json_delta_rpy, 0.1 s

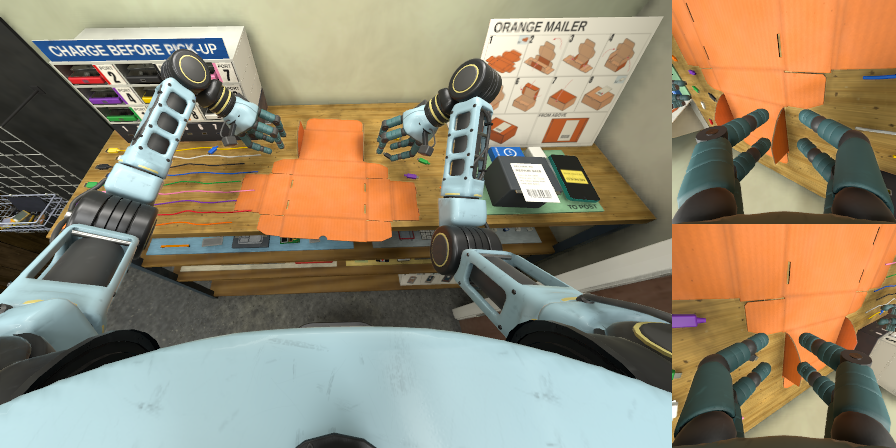R 575 -147 928, 18 53 -83, 0 84 54, 31, tips 19 -23 131, 19 23 131, -19 23 131, -19 -23 131. L 604 154 928, 10 -56 -82, 17 82 -54, 30, tips 18 23 131, 19 -23 131, -19 -23 131, -19 23 131. Base. Camera 119 0 1353, 48 -1 -88, -2 -100 0

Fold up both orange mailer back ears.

{"right": {"position": {"x": -1.0, "y": -1.6, "z": -6.2}, "rotation": {"roll": -0.1, "pitch": 0.6, "yaw": 0.2}, "grip": 0.28}, "left": {"position": {"x": -0.8, "y": 1.3, "z": -6.2}, "rotation": {"roll": 0.1, "pitch": 0.8, "yaw": 0.1}}}
